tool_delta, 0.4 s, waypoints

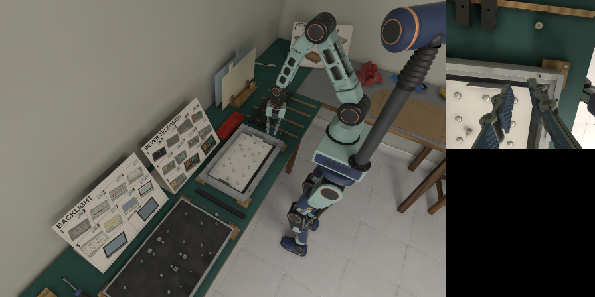R 272 1129 1094, 0 100 -1, 98 0 -19, 24. Base. Camera 1226, 0 76 65, 100 0 0

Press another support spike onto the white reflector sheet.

R580556528500502512500 B500500500
